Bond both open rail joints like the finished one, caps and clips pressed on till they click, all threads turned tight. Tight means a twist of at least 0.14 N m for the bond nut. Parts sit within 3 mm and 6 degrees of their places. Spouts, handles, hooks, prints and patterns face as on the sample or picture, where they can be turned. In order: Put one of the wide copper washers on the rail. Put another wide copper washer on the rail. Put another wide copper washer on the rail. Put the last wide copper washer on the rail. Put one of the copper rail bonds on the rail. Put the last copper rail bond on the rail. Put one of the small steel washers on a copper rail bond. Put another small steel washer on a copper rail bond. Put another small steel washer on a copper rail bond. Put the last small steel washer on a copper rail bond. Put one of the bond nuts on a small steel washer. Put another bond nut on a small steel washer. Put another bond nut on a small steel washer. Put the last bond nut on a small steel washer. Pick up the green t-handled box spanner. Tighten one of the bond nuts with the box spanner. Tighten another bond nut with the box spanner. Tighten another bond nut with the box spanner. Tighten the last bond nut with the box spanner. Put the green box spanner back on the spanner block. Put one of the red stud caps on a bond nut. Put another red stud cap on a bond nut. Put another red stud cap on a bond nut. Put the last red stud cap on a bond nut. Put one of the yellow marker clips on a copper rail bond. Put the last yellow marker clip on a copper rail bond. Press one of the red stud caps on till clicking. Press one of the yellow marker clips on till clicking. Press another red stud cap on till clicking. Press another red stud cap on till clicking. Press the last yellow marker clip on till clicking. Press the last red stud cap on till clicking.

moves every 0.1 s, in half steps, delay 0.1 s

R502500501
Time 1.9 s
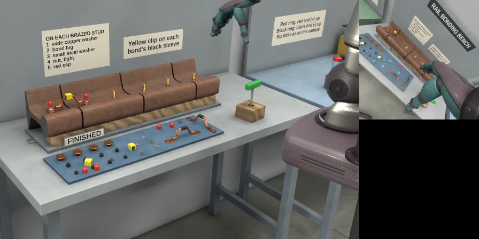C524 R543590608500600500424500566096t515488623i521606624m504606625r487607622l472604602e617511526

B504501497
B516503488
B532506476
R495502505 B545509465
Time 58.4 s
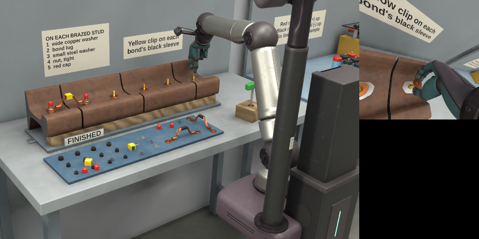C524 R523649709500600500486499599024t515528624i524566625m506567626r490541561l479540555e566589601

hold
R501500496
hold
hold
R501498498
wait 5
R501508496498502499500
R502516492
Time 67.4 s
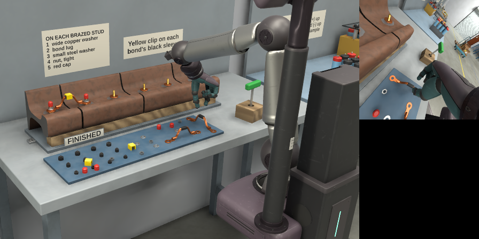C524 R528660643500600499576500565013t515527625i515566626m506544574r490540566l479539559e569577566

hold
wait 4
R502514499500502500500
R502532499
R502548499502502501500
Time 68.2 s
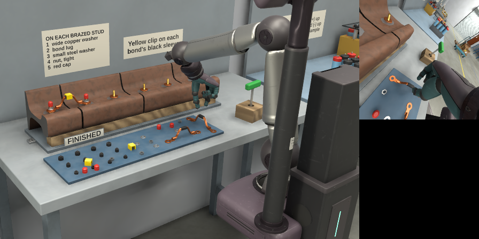C524 R529662643500600499577500564013t515527625i515566626m506544574r490540566l479539559e569577566

R502552501502502501500
R502546499
R502534499
R502520499
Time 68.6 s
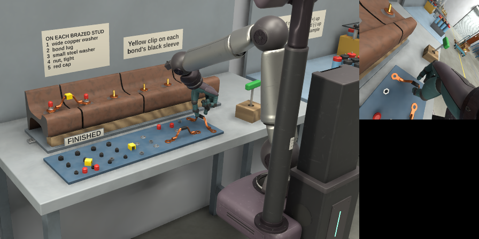C524 R529670643501600500577500563013t515527625i515566626m506544574r490540566l479539559e566578568

hold
hold
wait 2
Rt500507500i501494500
hold
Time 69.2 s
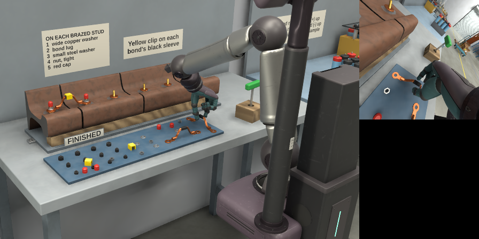C524 R529672643500600500577500563013t515527625i515566626m506544574r490540566l479539559e565578569

Rt500507500i501494500
Rt500506500i500494500
Rt500506500i500494500
Rt500506500i501494500
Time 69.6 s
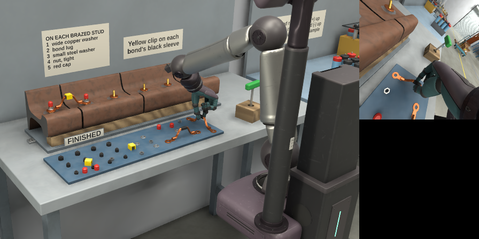C524 R529672643500600500577500563001t515535625i516559626m506544574r490540566l479539559e565578569

Rt500504498i501496498
Rt500507497i501493497m500500497r500500498l500500498
Rr500500497
Rt501509498i501491498m500500497l501500497
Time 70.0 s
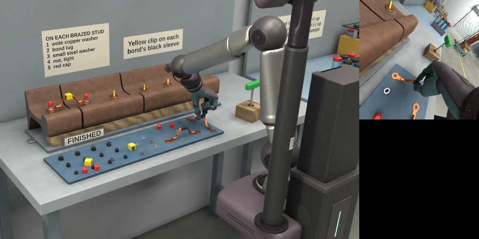C524 R529672643500600500577500563000t515536625i516558626m506544573r490540565l479539559e565578569

Rm500500497r500500497
Rm500500497r500500497l501501498
hold
Rm500500497r500501498l500501498
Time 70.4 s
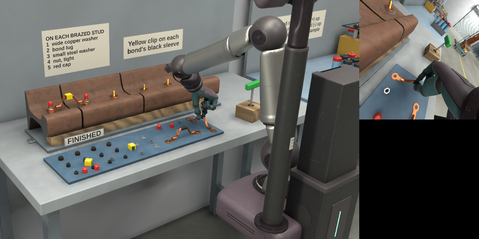C524 R529672643500600500577500563000t515537625i516557626m506544569r490540562l479539556e565578569

R502498501
R502490501
R502478501499498502500
R500456500499486502500
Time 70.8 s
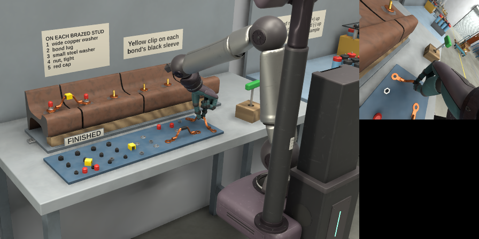C524 R529671643500600500577500564000t515537625i516557626m506544566r491541560l479540554e565578569

R498436499500474500500
R491420502500462500500
R484412504500456500500
R473412509500454500500
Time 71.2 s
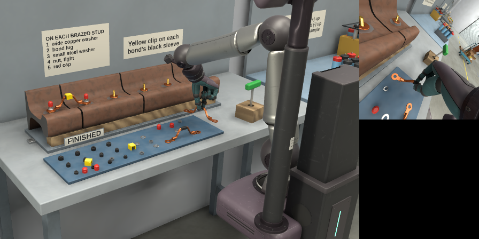C524 R527661643500600500567500574000t515537625i516557626m506544566r491541560l479540554e570577565

R462414510500452500500
R451422513500452500500
R441428517500452500500
R432438520502454501500
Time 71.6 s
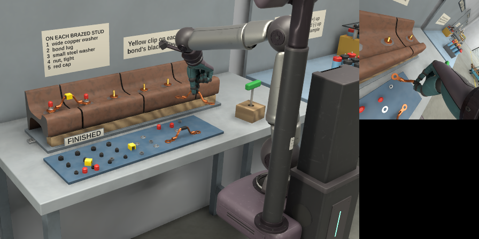C524 R521647645500600499544500590000t515537625i516557626m506544566r491541560l479540554e575576561

R425446523502454501500
R421458523499454502500
R417466522499452502500
R416474524499452502500
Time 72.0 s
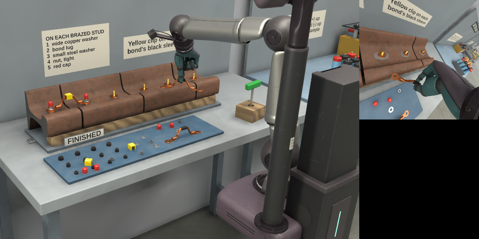C524 R508638649501600500519500598000t515537625i516557626m506544566r491541560l479540554e573576563

R414478524502452501500
R412484525502454501500
R410490525501454502500
R410496525499454502500
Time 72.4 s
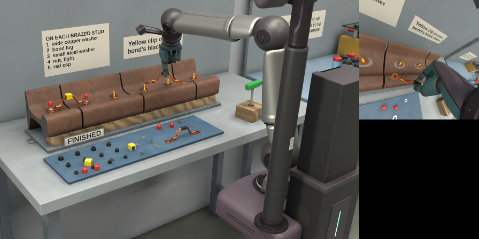C524 R493635653501600500491500600000t515537625i516557626m506544566r491541560l479540554e567577568

R412500525499452502500e465518552
R412504525499452502500
R414508526499452502500
R414514526501454502500
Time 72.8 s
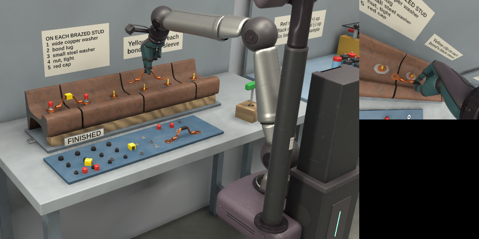C524 R478636657501600500464501593000t515537625i516557626m506544566r491541560l479540554e560580576

R416520524501456502500
R434528519501464502500
R457532513500474500500
R479524507
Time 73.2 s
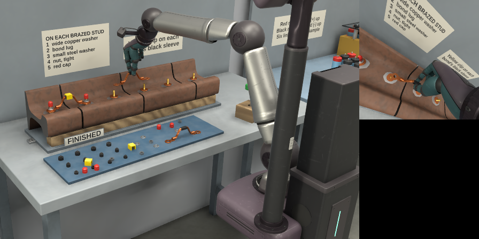C524 R464640661500600500443500582000t515537625i516557626m506544566r491541560l479540554e554585586

hold
R501502498499498502500
R502498499
hold
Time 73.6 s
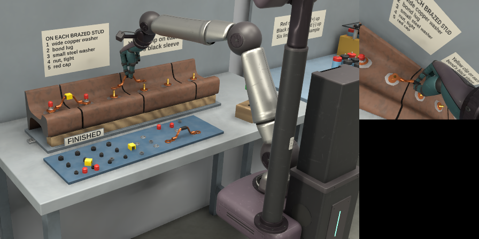C524 R462642662500600500440500580000t515537625i516557626m506544566r491541560l479540554e552587588

hold
hold
hold
hold
R504506499504506501500
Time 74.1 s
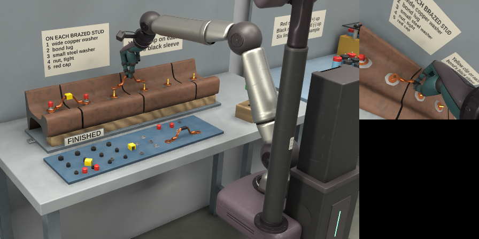C524 R462642662500600500439500580000t515537625i516557626m506544566r491541560l479540554e552587588

R507514498507510504500
R505518497507510504500
R505516497
R504514501
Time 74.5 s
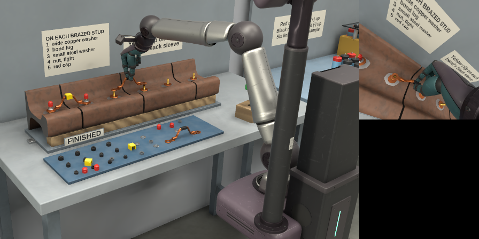C524 R463644662499600503443497582000t515537625i516557626m506544566r491541560l479540554e553586586

R502512499
R502508501
hold
hold
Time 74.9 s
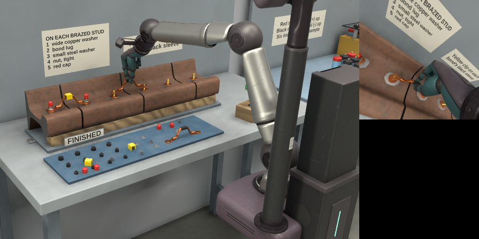C524 R463646662498600503444497583000t515537625i516557626m506544566r491541560l479540554e552586586

Rt502509497r499501499
hold
hold
R502504499
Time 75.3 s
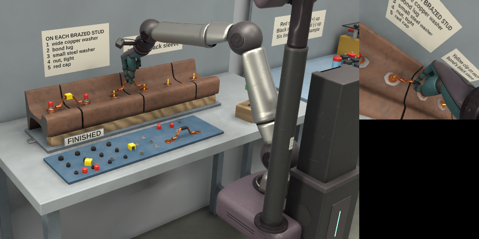C524 R463647662498600503444497583000t515537625i516557626m506544566r490542559l479541554e552586586

R502510499
R502516499
R504516499
hold
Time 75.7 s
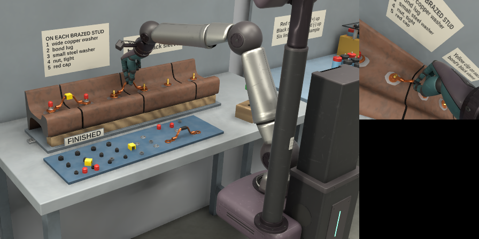C524 R463649661498600503444497582000t515537625i516557626m506544566r490542559l479541554e552586586

hold
hold
hold
R502500501t501507498i501493498
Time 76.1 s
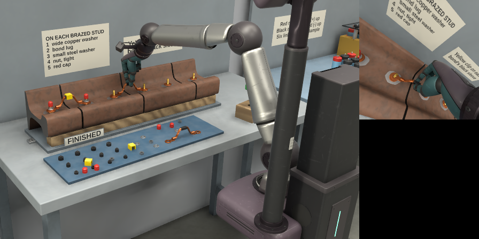C524 R463650662498600503444496583000t515537625i516557626m506544566r490542559l479541554e552586586

Rt500503499i500497499
Rt500499500i500501500
Rt500497500i500503500
Rt500496500i499505500
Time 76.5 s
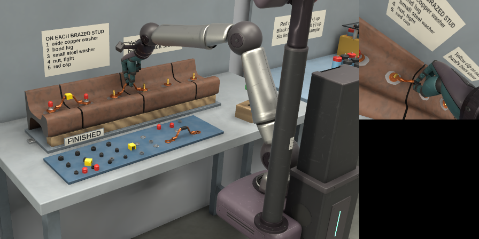C524 R463650662498600503444496583001t515535625i516558626m506544566r490542559l479541554e552586586

Rt500489499i499512499m500500502r500500502l500500502
Rt500492499i499508499m500500505r500500503l500499504
Rt500495499m500500505r500501504
Rm500500505r500500502l501499503
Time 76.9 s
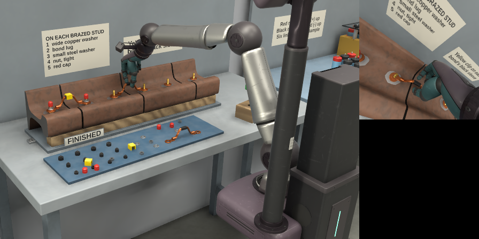C524 R463650662498600503444497583014t515526624i515567625m507544570r490542562l478540557e552586586

Rt500501500i500499500m500500502r500500502l500500502
Rm500500502
Rr500500502l500500501
Rr500499501
Rr500499501
Rr500499501
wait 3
Re489498489
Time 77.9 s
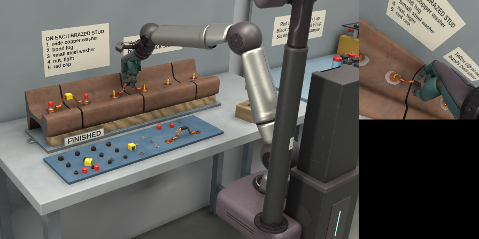C524 R463650662498600503444497583013t515527624i515567625m507543574r490540566l478539559e552586586

Re479498478
Re473500470
Re473502470
Re471502469
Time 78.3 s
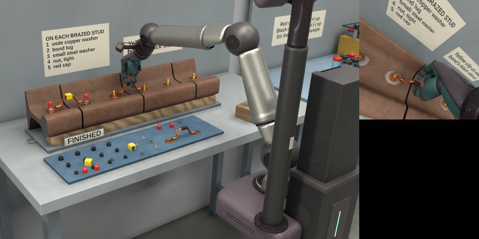C524 R463650662498600503444497583013t515527624i515567625m507543574r490540566l478539559e550586583

Re471504469
R502496499e471504469
R502480499e482502476
R505460497e494498484
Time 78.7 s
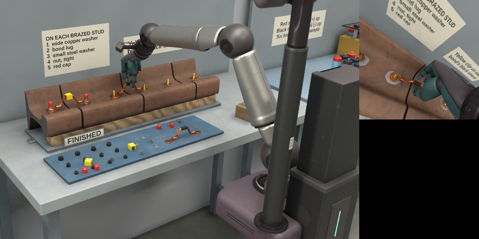C524 R463650662498600503444497583013t515527624i515567625m507543574r490540566l478539559e545586578

R524450482500498500500
R548452462
R574470438498496499500
R591488420
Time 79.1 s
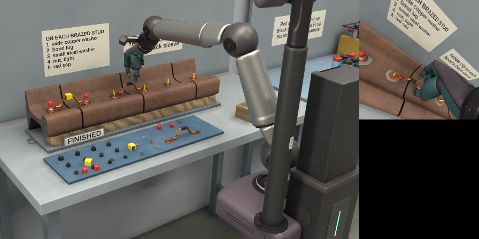C524 R467643658498600503443496582013t515527624i515567625m507543574r490540566l478539560e547584574

R601508412498496499500
R606522409
R606530409499496498500
R606536409497496497500
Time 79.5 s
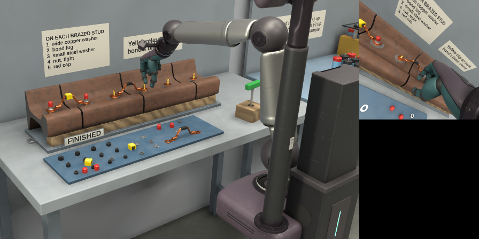C524 R483644644498600503441497581013t515527624i515567625m507543574r490540566l478539560e564577564

R604540409
R604544411497496497500
R599548414
R594552418498496499500
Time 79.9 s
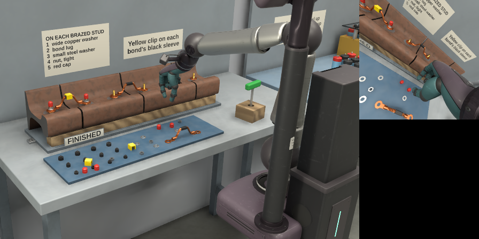C524 R500651629499600501440499580013t515527624i515567625m507543574r490540566l478539560e584575555

R574552436
R552548456498498499500e555510490
R527534478e527506501
R511520491e512502508
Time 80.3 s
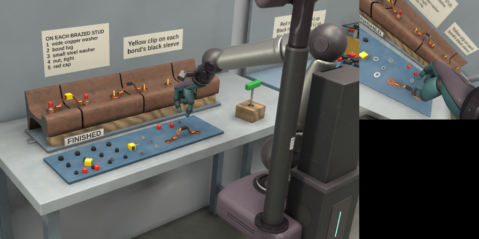C524 R512659618499600501439499579013t515527624i515567625m507543574r490540566l478539560e599577550

hold
hold
hold
hold
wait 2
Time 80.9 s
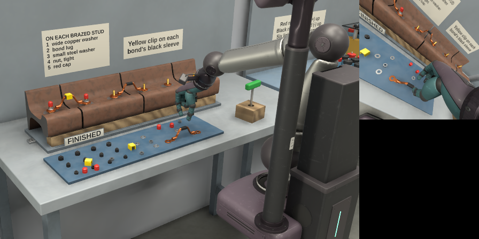C524 R513661617500600500438500579013t515527624i515567625m507543574r490540566l478539560e600577551

R502514501
R500532500
R500546500500502500500
R500550500
R502544501
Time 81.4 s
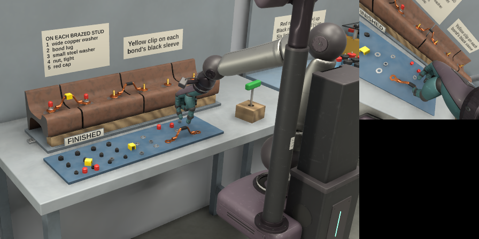C524 R513665617500600500439500579013t515527624i515567625m507543574r490540566l478539560e598577551

R502536501
hold
R502510501
hold
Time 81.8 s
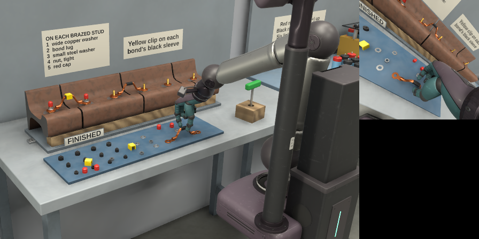C524 R512671618500600500439500579013t515527624i515567625m507543574r490540566l478539560e594576552

hold
hold
Rt500504500i500495500
hold
Rt500504500i500495500
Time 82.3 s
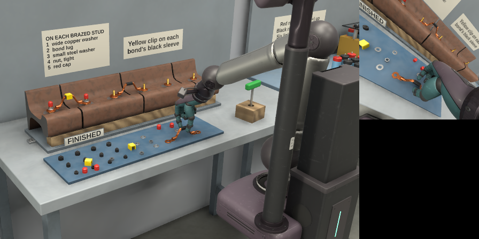C524 R513672618500600500439500579012t515528624i515566625m507543574r490540566l478539560e594576552

Rt500504500i501495500
Ri501495500
Rt500504500i501495500
Rt500504500i501495500
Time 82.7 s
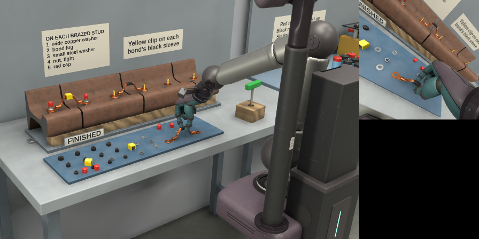C524 R513672618500600500439500579004t515533624i516559626m507544574r490540566l478539560e594576552

Rt500504500i500494500
Rt500501500i500497499
Rt501505498i501493497m500500499r500500498l501500499
Rt500505498i501494497m500500497r500500497l501500497
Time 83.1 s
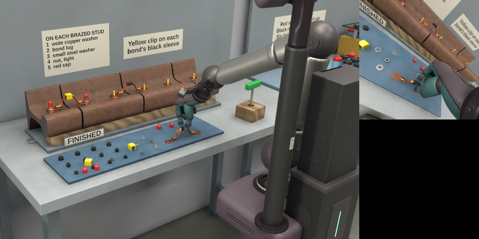C524 R512672618500600500439500579000t515535625i516557627m507544574r490540566l478539560e594576552

Rt500508498i501493498
Rm500500497r500500497l500500497
Rm500500497r500500497
Rm500500497l500501498
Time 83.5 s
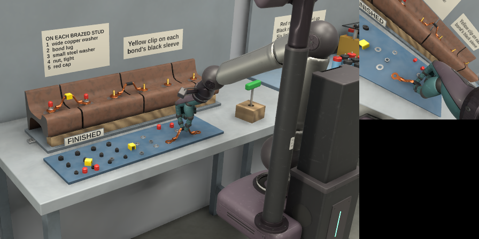C524 R513672618500600500439500579000t515535624i516556626m507544571r490540562l479539556e594576552

hold
Rm500500498r500501498l500501498
R500494500
R500486500
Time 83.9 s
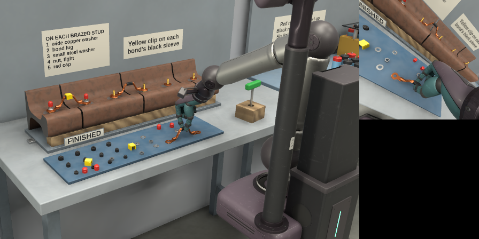C524 R513672618500600500439500579000t515535624i516556626m507544567r490541559l478541554e594576552

R500468508
R500446523
R501428548
R499420577
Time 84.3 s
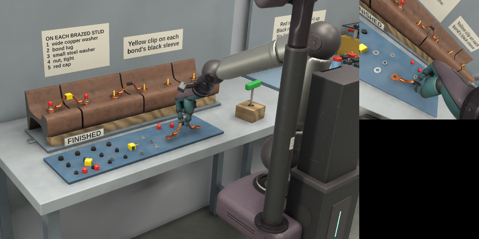C524 R512666620500600500439500579000t515535624i516556626m507544567r490541559l478541553e596576552

R499420601
R499424616
R498430624
R497436628
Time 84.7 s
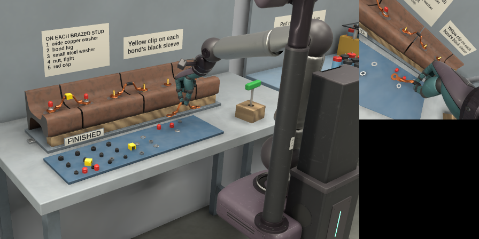C524 R512653636500600500439500579000t515535624i516556626m507544567r490541559l478541553e590576554

R498440632
R498444634
R498450634
R498454634
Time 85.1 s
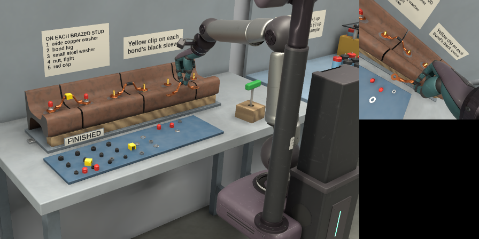C524 R511643658500600500439500579000t515535624i516556626m507544567r490541559l478541553e573576560

R499460637
R498466639500500500500
R500478635
R498494626
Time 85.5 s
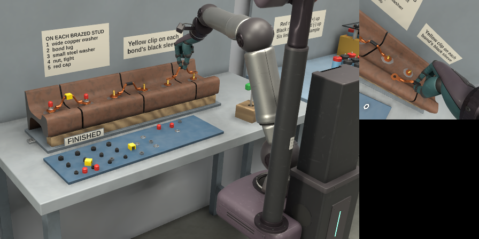C524 R511637681501600500439501579000t515535624i516556626m507544567r490541559l478541553e557581574

R501514602
R502532567
R501536534
hold
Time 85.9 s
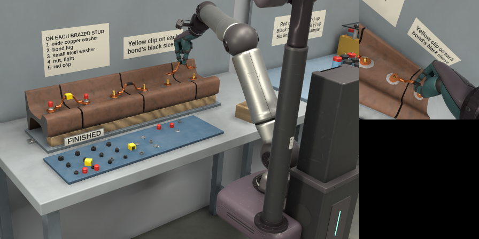C524 R510640697501600499439501579000t515535624i516556626m507544567r490541559l478541553e550589591

Rt502507498r500501500
R502502499
hold
hold
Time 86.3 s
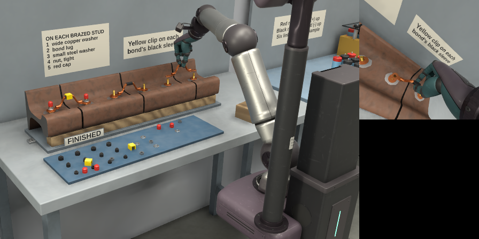C524 R510642698500600500439500579000t515535624i516556626m507544567r490542559l478541553e550590592

hold
hold
hold
R502506499503502503500
R502514499507502504500
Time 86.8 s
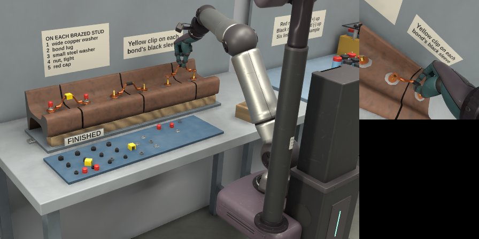C524 R510642698500600500439500579000t515535624i516556626m507544567r490542559l478541553e550589592

R502516499507502504500
R502516499
R500514500
R500512500
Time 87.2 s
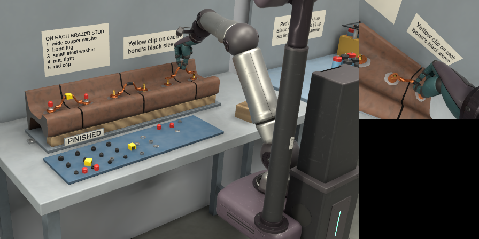C524 R510644698499600503440497580000t515535624i516556626m507544567r490542559l478541553e550588591

R500508500
hold
R502500499
hold
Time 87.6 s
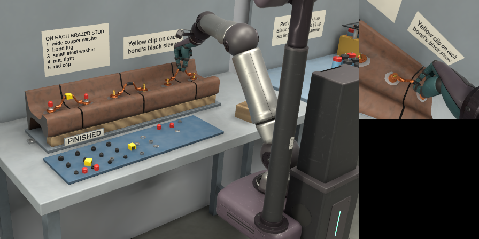C524 R510646698498600503440497580000t515535624i516556626m507544567r490542559l478541553e550589591

hold
R502504499
R502510499e492504500
R502516499
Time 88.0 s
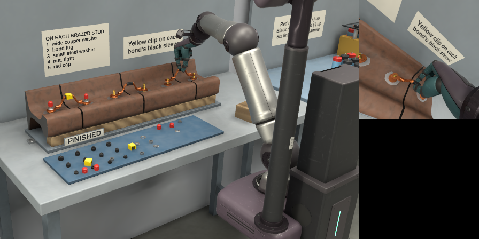C524 R510647698498600503440496580000t515535624i516556626m507544567r490542559l478541553e550589591

R502516499
R502510499
hold
hold
